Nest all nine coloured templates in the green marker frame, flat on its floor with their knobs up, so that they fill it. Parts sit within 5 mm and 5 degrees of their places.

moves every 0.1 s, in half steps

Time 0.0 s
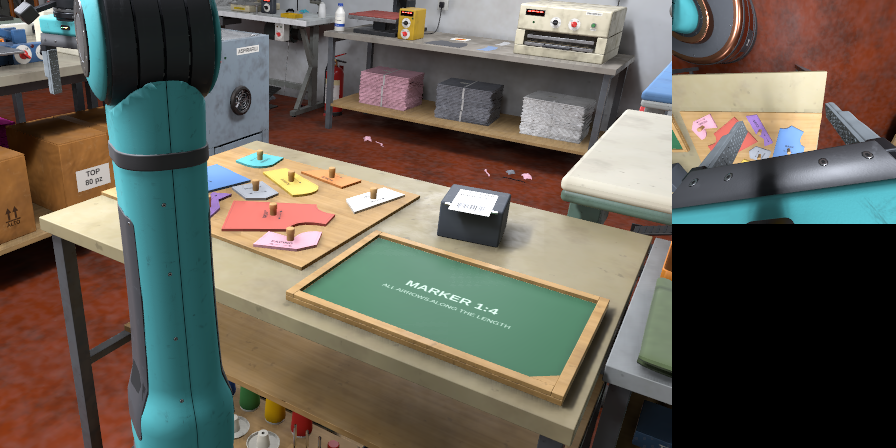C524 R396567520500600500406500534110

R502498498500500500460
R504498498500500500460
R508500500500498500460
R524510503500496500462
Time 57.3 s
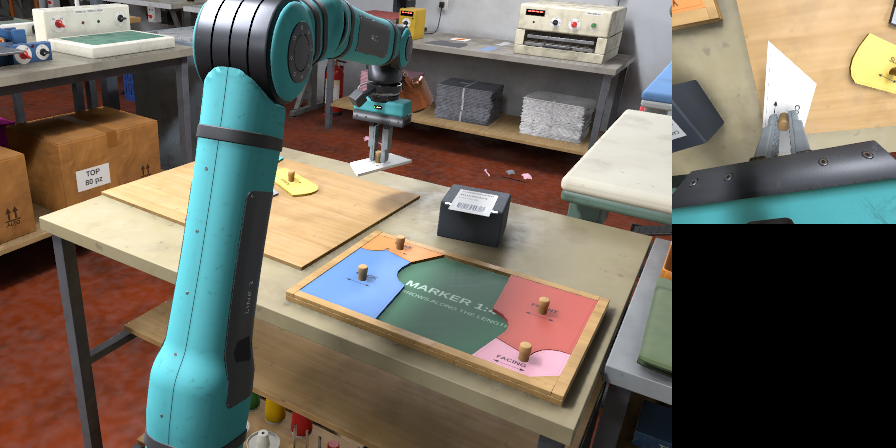C524 R530604565500600500412500548014

R544472395500548500500
R557488369500558500500
R564496350498568500500
R567498338498572500500
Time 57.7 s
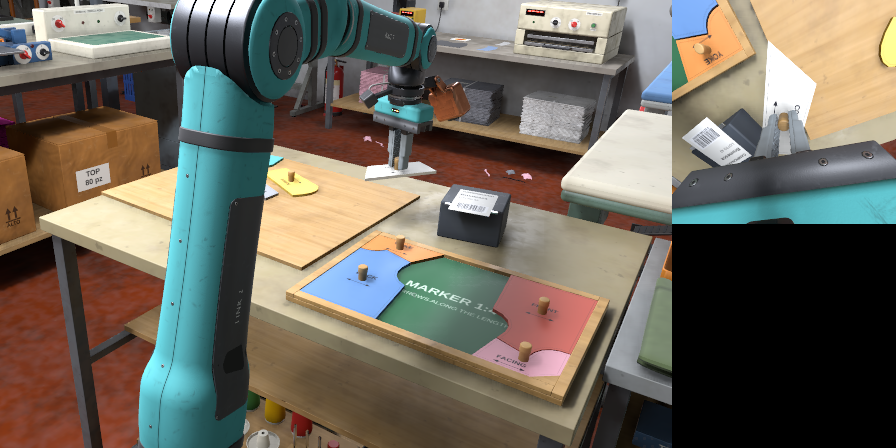C524 R539602544499600501433499574014

R569498336498574498500
R569498334498574498500
R569496334498574498500
R569498334498574498500
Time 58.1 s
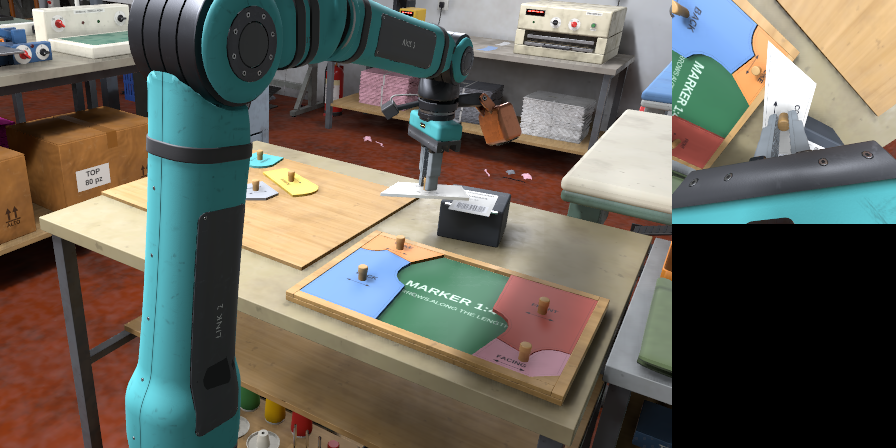C524 R550602517499600501470499595014

R567498340498572498500
R562500350498568498500
R551504375498556498500
R539516402498544498500
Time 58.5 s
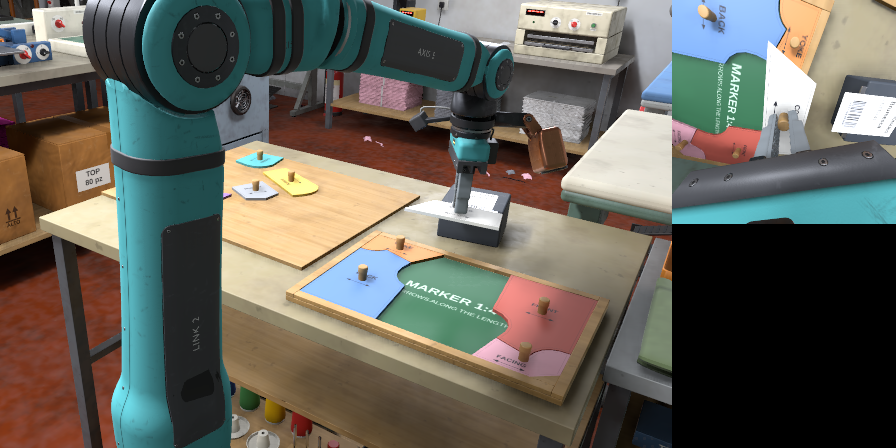C524 R560602493500600501507499600014

R525544437498528500500
R514570465498516500500
R505592484
R502594494
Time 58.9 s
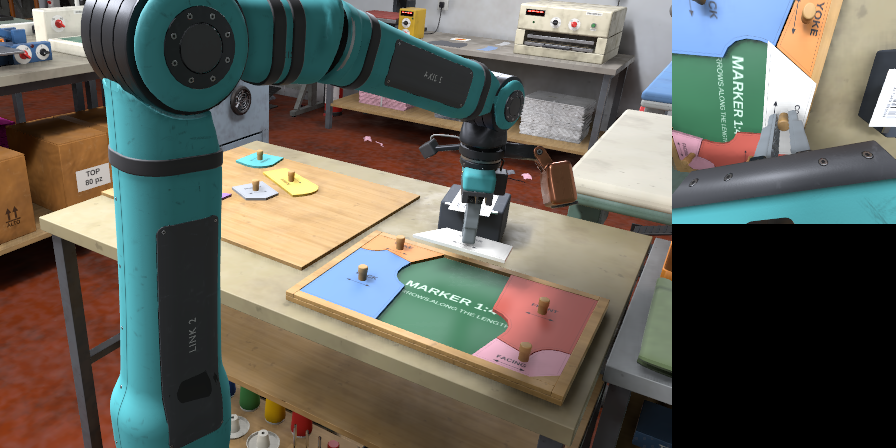C524 R563614487499600500517501599014

R500574496
R498548498
R498522498
hold
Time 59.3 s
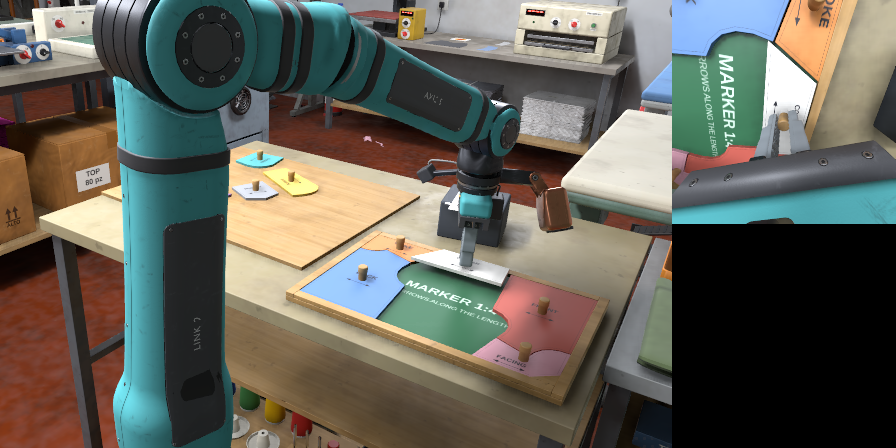C524 R563623487499600500517500599014

hold
hold
hold
hold
R498498500
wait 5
R498498500
R498502500500502498500
R498506500
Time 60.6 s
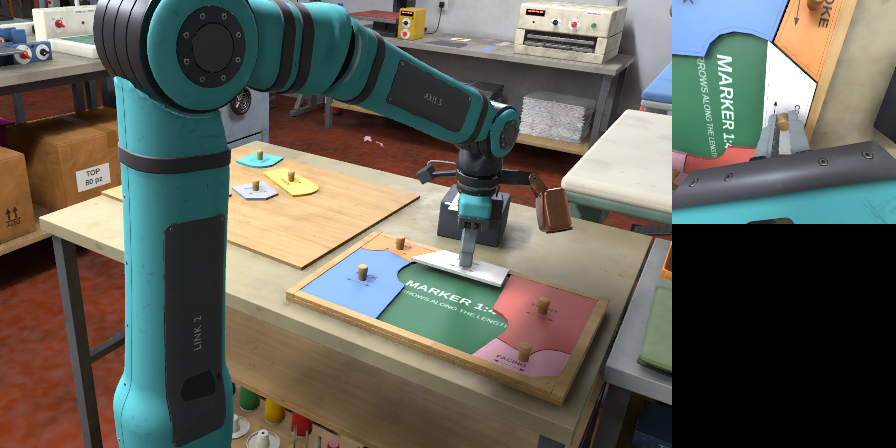C524 R563623487500600500517500599014

R498508498
R500508500
R500506500
R502506504
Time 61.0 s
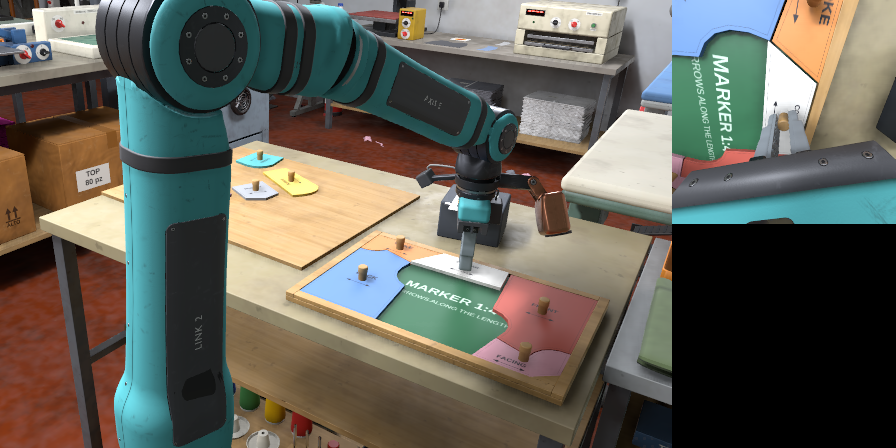C524 R563625487500600499517500598014

R504504504
hold
R502500502
R498500500
R498500500
hold
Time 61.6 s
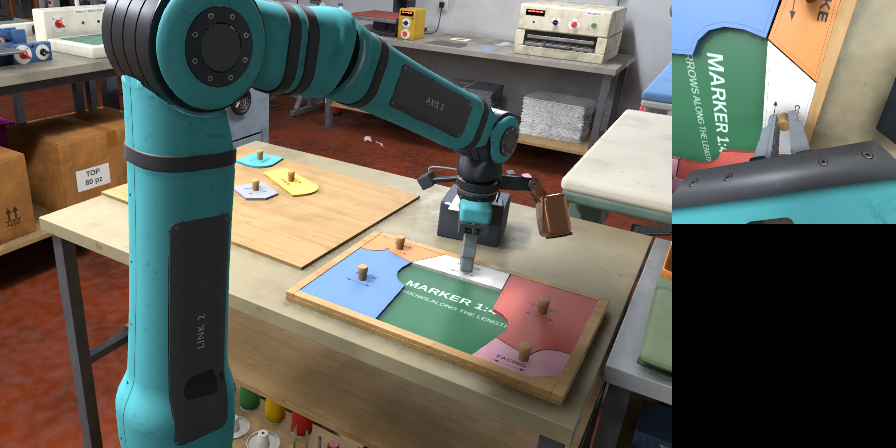C524 R564626488500600499517501598014

hold
R498500500502500500528
hold
hold
